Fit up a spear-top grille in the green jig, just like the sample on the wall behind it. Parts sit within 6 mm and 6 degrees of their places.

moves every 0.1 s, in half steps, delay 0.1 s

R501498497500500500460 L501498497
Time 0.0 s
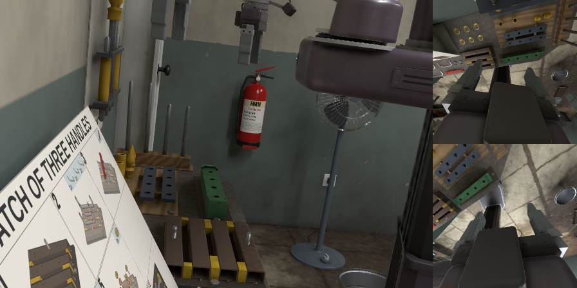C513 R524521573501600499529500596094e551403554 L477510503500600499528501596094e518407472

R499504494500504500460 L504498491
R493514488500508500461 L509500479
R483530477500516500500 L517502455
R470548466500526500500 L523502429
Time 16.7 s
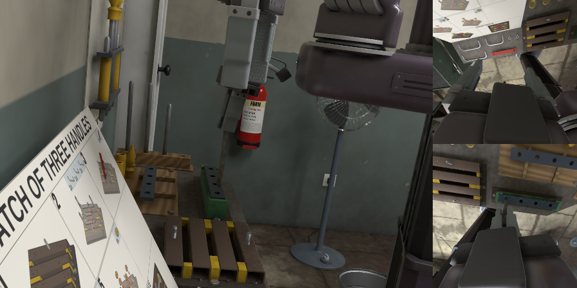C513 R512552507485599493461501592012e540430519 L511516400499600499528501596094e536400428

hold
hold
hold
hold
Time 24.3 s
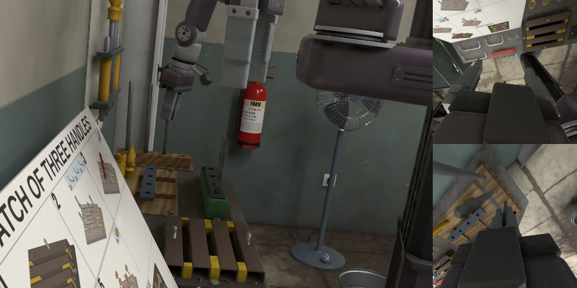C513 R476565585485599507543500590012e510446568 L511516400499600499528501596094e535399427

R501496502
R501486502
R503470501
R502450499
R504436498
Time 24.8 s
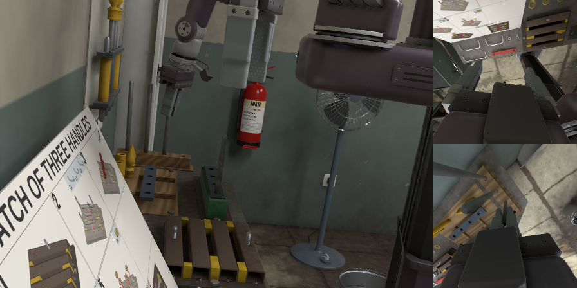C513 R475561585485599507543500590012e511443567 L511516400499600499528501596094e535399427

R506432494
R516440487
R532462471
R550482453497498499500
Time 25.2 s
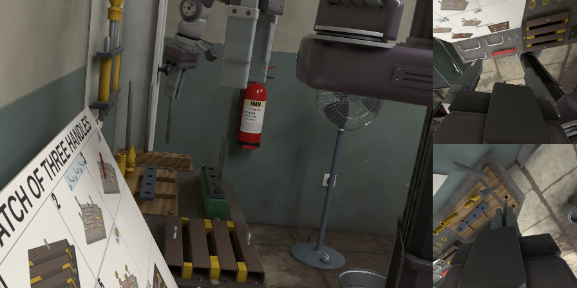C513 R477549583484598508543500590012e516432565 L511516400499600499528501596094e535399427

R565496435
R572500427498500501500
R577504423498500501500
R578508422497500499500
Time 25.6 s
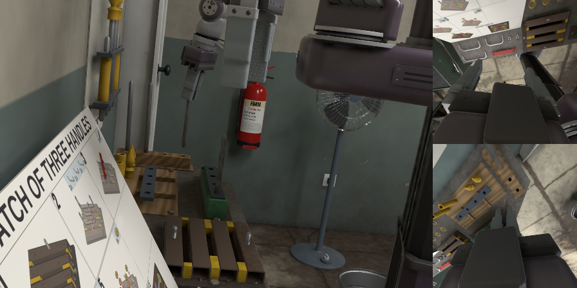C513 R491548570483598506542501591012e519426559 L511516400500600499528501596094e535399427

R572512427
R564514438501500497500
R547512457
R531508472
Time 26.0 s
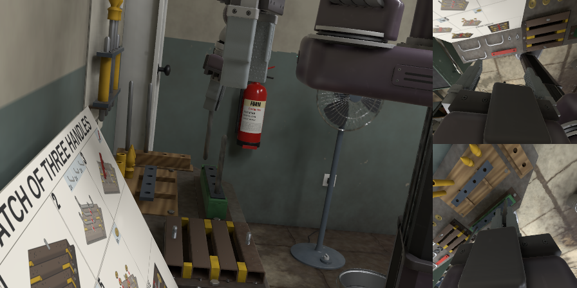C513 R505551555485599507542500591012e518425551 L511516400499600499528501596094e535399427

R517504486500500500500
R509502495
R504500500
hold
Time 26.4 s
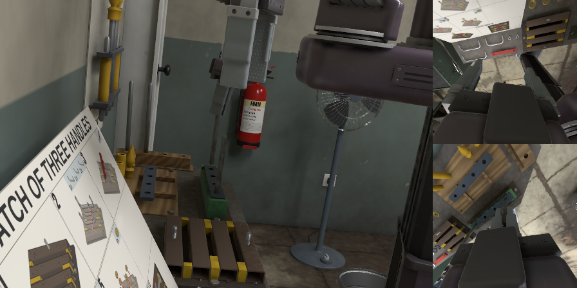C513 R508552552484599507542500591012e516426548 L511516400499600499528501596094e535399427

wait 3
R502504499
R502512499
R504516498501500502500
R504518500
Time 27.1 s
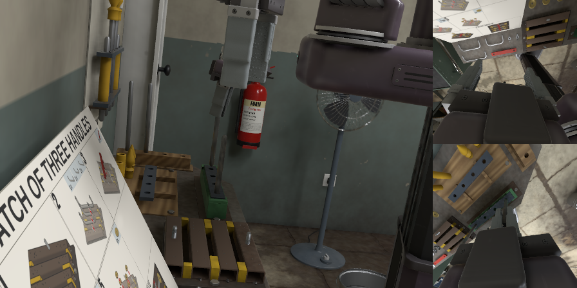C513 R507553552484599507542500591012e515428548 L511516400499600499528501596094e535399427

R503522501
R503526501
R501528502500500500500
R503530501
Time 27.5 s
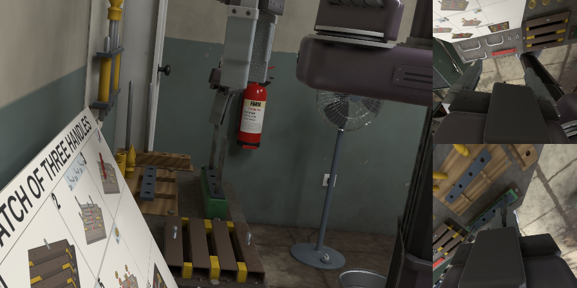C513 R508559552484598508542500591012e512433548 L511516400499600499528501596094e535399427

R503526501
R502522499
R502514499
R503506501
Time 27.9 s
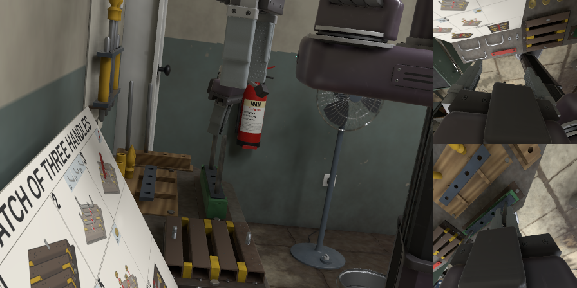C513 R507565552484598508542500591012e509439548 L511516400499600499528501596094e535399427

hold
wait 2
R503500501
R503498501
hold
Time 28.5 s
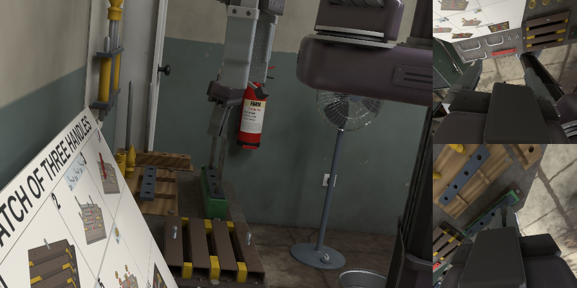C513 R507565552484598508542500591012e509440549 L511516400499600500528501596094e535399427

R503498501500500500515
hold
hold
hold
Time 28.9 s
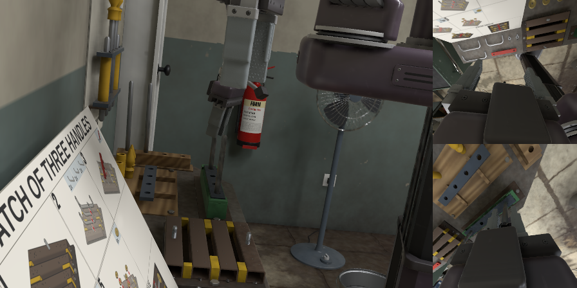C513 R507565552484598508542500591027e509440549 L511516400499600499528501596094e535399427

R502496499
R502486499
R501470502
R501444502
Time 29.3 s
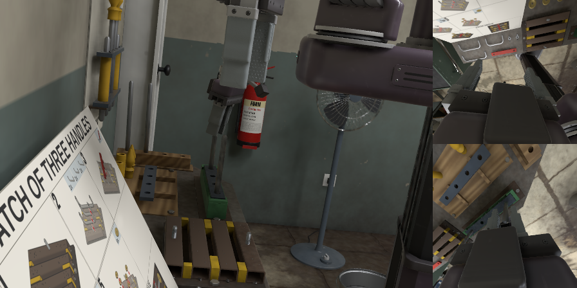C513 R507563552484598508542500591027e509439548 L511516400499600499528501596094e535399427

R500426500
R494430494499498503500
R483450486497494504514
R463484472498488508500
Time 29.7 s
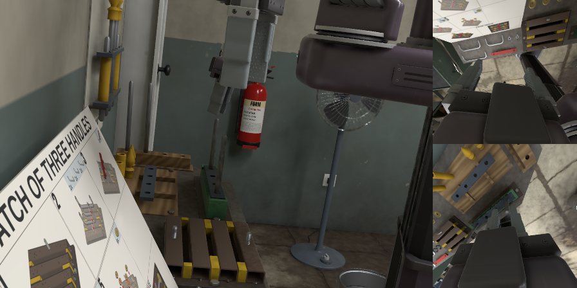C513 R506549551482598507541501591031e518423546 L511516400499600499528501596094e535399427

R443514458495482512500
R428532446497476515500
R418538440500472516500
R416542436501472518500
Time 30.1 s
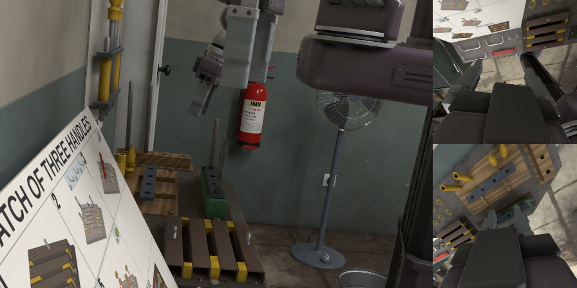C513 R493553542474596503528505596041e515427541 L511516400499600499528501596094e535399427

R415542434501472520500
R418542435502472521500
R417540438502474521500
R424538443504476520500
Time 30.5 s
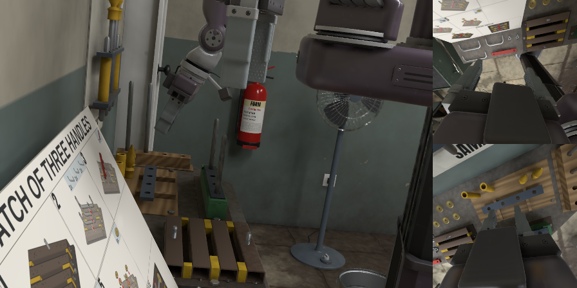C513 R475562528461592498507505600041e508439531 L511516400499600499528501596094e535399427

R432532450508480519500
R451524463506484515500
R469514476503490510500
R484506488501494506500
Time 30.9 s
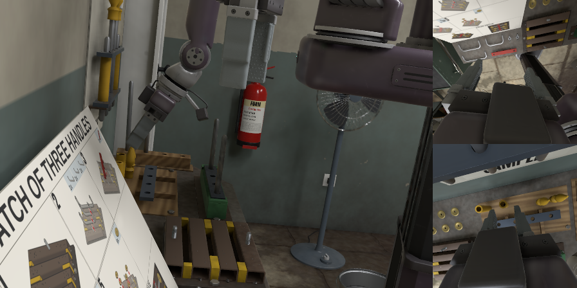C513 R462569519452588496494501600041e504450523 L511516400499600500528501596094e535399427

R495502496
hold
hold
hold
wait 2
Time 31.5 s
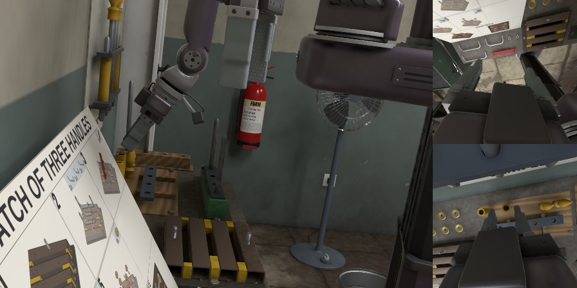C513 R460570518450587496492500600041e504452522 L511516400499600500528501596094e535399427

R497510504
R491522505
R487534505
R485540501
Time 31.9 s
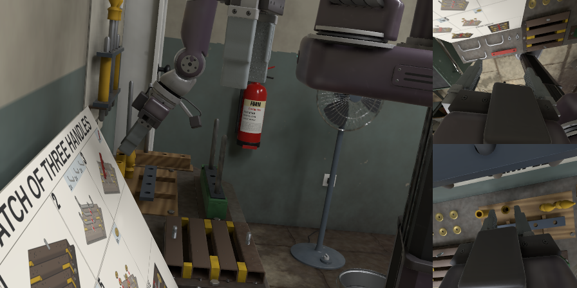C513 R458573518450587496492500600041e503455522 L511516400499600500528501596094e535399427

R488540499
R491530500
R496518500
hold
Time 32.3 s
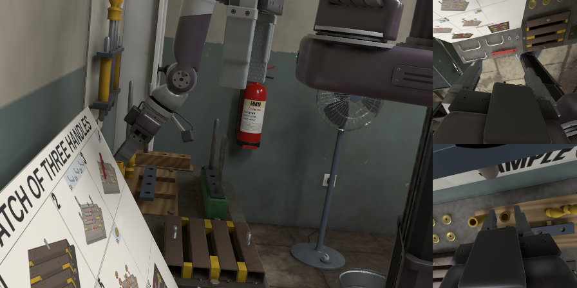C513 R455581518450587496492500600041e501463523 L511516400499600500528501596094e535399427

R503500501
R503498501500498500460
hold
hold
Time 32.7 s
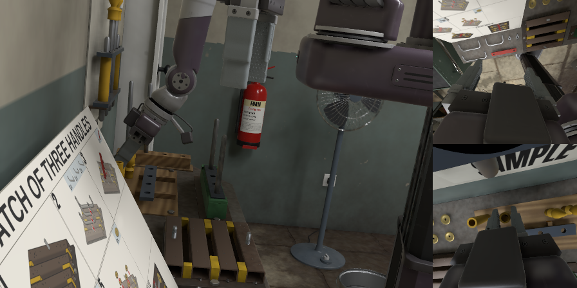C513 R455581518451587495491500600021e501465523 L511516400499600500528501596094e535399427

hold
R501496502
R501486502
R503470501
R505450502
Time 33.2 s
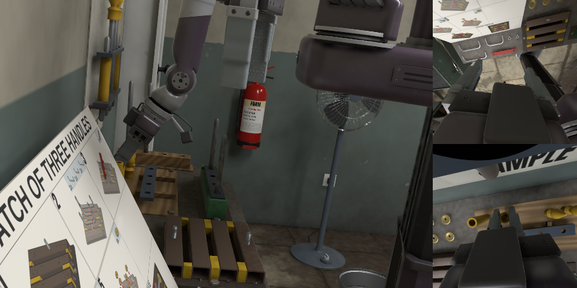C513 R455581518451587495491500600021e501464523 L511516400499600500528501596094e535399427

R510432502500498500500
R530426500502490499500
R552424499504482498500
R571426501508476498500
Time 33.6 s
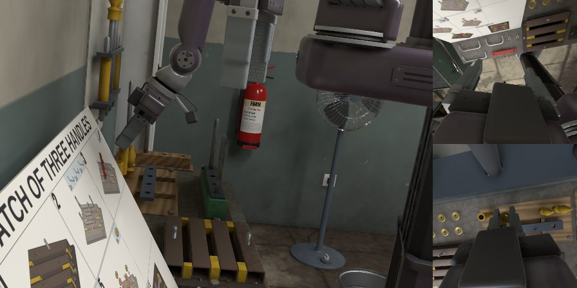C513 R458568518451587494488500599021e504451523 L511516400500600500528501596094e535399427

R582428501512472498500
R586428499515470499500
R589428497514470497500
R589434493514470497500
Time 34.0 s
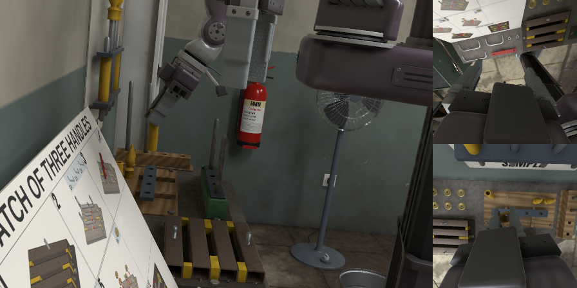C513 R474553518453588492469492595021e512434524 L511516400500600500528501596094e535399427

R592440489511470499500
R592446480502466499500
R591454474489464497500
R583468469481466494500e539472527 Le499500498
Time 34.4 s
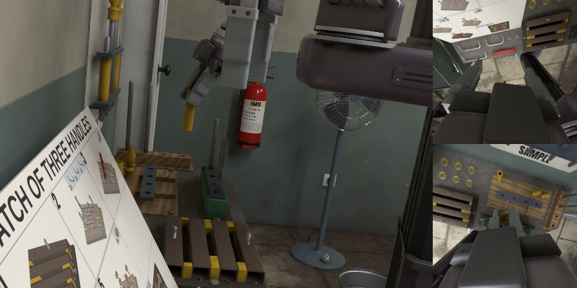C513 R492540515456589488449487585021e523420523 L511516400500600500528501596094e535399427

R573478467477470494500e533488528 Le498498496
R557488474482478496500e520496516
R538492482490486498500e517500507 Le499500498
R521498489496492500500e512502501
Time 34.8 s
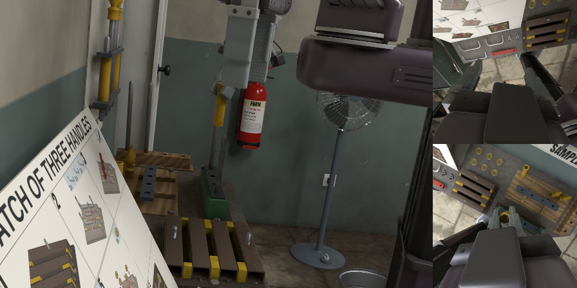C513 R507535508463587468432499574021e530416527 L511516400499600499528501596094e535399427

R511498494e512502501 Le500500500
R506498499500498500500
hold
hold
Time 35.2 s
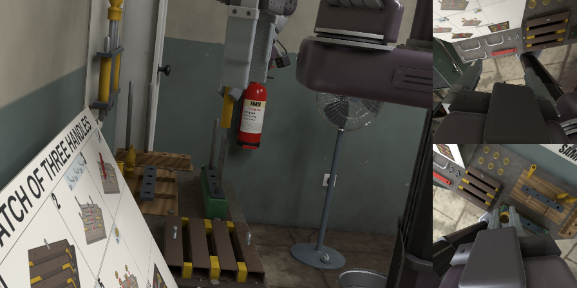C513 R510535506464587465430500571021e533416527 L511516400499600500528501596094e535399427

hold
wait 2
R501506502
R502514499
R503518501
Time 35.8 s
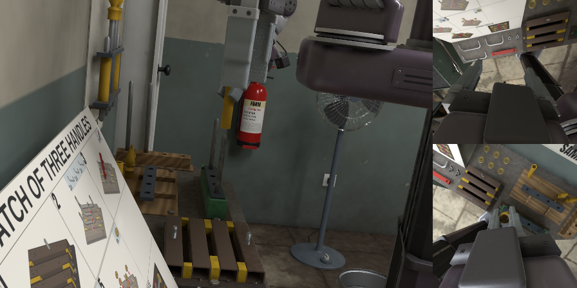C513 R510536506464587465429500571021e531418527 L511516400499600500528501596094e535399427

R503518501
R501520502
R504524503
R504536503
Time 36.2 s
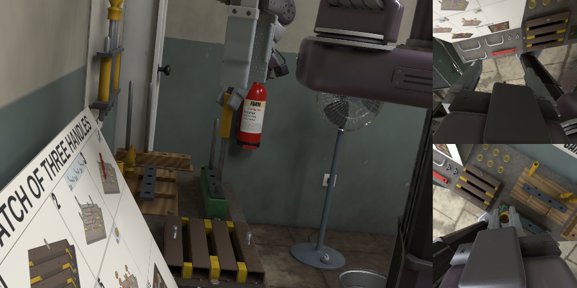C513 R510540506465587465429500571021e528421526 L511516400499600500528501596094e535399427

R504550503
R502560504
R502564504
R504566503
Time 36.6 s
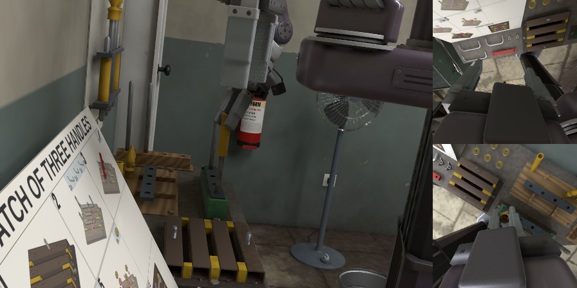C513 R510552506465587465429500571021e521432525 L511516400499600500528501596094e535399427

R504564503
R504560503
R504554503
R504540503
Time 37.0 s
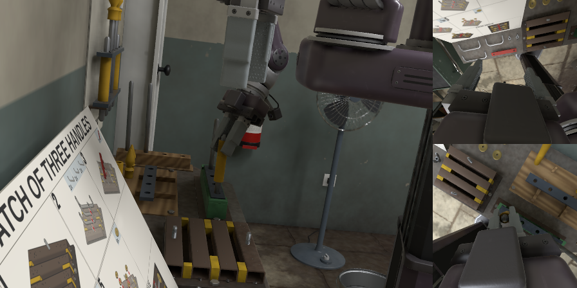C513 R510566506465587465429500571021e514448523 L511516400499600500528501596094e535399427

R504528503
R504514503
R503504501
R503502501
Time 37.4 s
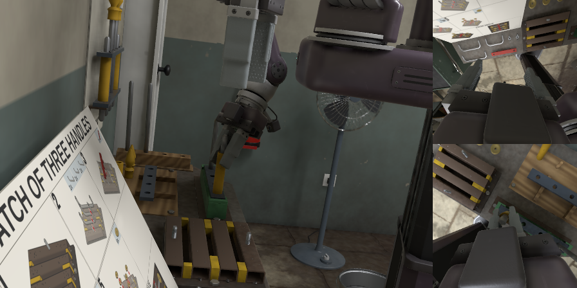C513 R510571506464586465429500571021e513455523 L511516400499600500528501596094e535399427

hold
hold
R503502501499500498514
hold
hold
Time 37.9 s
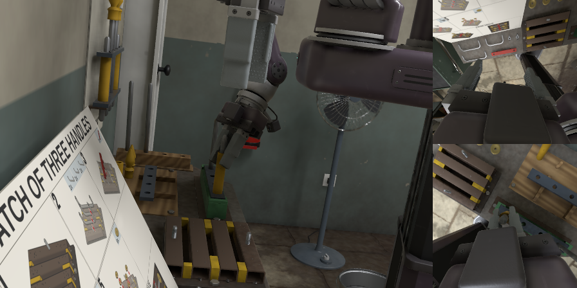C513 R510571506465587465429500571025e513455523 L511516400499600500528501596094e535399427

hold
hold
R501488502
R501472502
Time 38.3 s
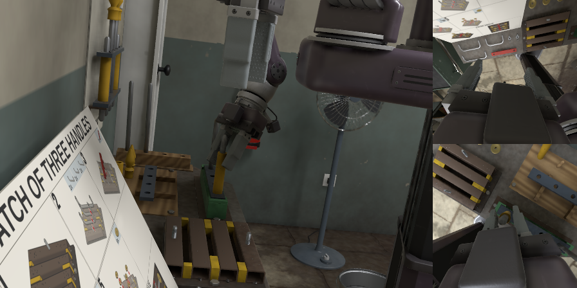C513 R510571506465587464429501571035e512455523 L511516400499600500528501596094e535399427

R501448502
R501426502
R501416502503500501500
R498418501505502502500
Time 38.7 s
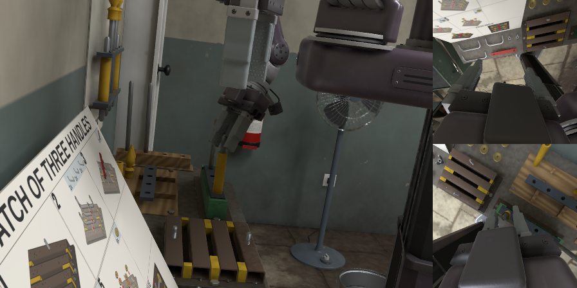C513 R510559506465587465430500571035e516444524 L511516400500600500528501596094e535399427

R488438502511506503500
R474462503514510506505
R455494501517514507500
R436518500517520507500
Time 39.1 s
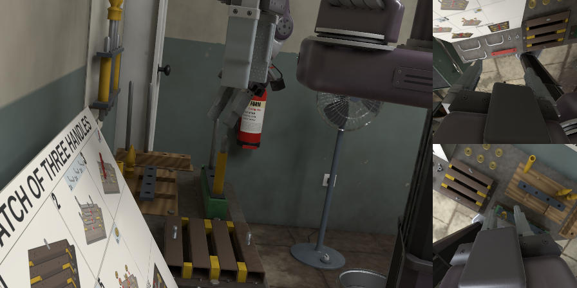C513 R506548507461588474433492574040e524429521 L511516400499600500528501596094e535399427

R426534497511522503500
R419540493501522502500
R415544494494522501500
R410546494491522500500
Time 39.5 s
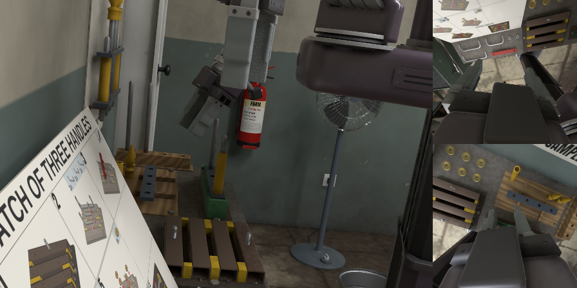C513 R490556505456589485446487583040e521434515 L511516400499600500528501596094e535399427

R409546492488520499500
R409544492486520499500
R421540492486518499500
R434534492486514499500
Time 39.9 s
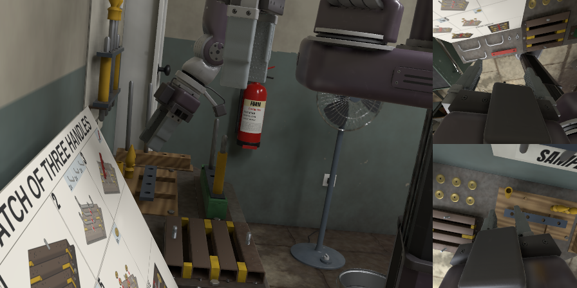C513 R471566503455588484459495591040e513446516 L511516400499600499528501596094e535399427

R452524496491510500500
R468514499496508502500
R485506501
R496502500498502501500
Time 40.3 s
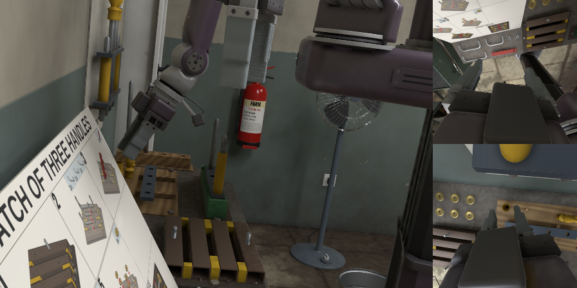C513 R461571502454587483465500594040e508454517 L511516400499600499528501596094e535399427

hold
hold
hold
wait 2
R496508502501500502500
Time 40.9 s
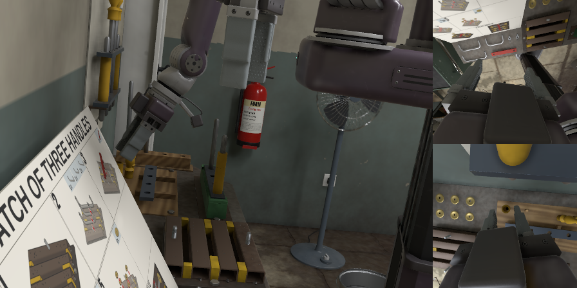C513 R461571502454587483466500594040e508455517 L511516400499600500528501596094e535399427

R492520502
R488532499
R487540498
R489538497
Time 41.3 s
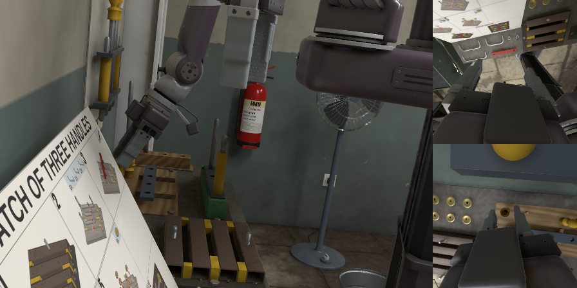C513 R458576502453587483466500594040e507459517 L511516400499600500528501596094e535399427

R494528497
R497514499
R500504500
hold
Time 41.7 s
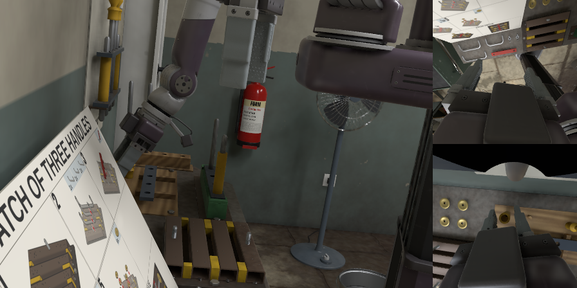C513 R456582501453587483466500594040e506466516 L511516400499600500528501596094e535399427

hold
R501498502500500500460
hold
hold
hold
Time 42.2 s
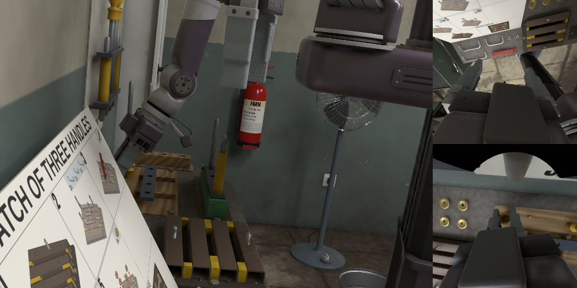C513 R456582501453587484466500594020e506466516 L511516400499600500528501596094e535399427

R503496501
R503486501
R503470501
R504450503
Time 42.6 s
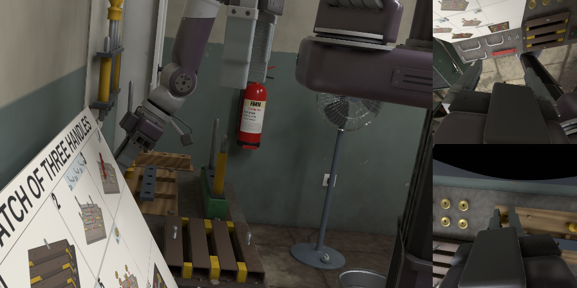C513 R456580501453587484466500594020e506465516 L511516400499600500528501596094e535399427

R506434508501502502500
R521430523501506502500
R538436541502512499500
R551438557504516498500
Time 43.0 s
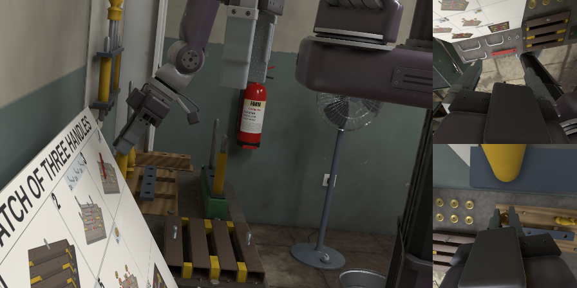C513 R459567504452587485469499595020e508454517 L511516400500600500528501596094e535399427

R560440565504516500500
R565440570502518499500
R566440571500518500500
R565442570500518500500
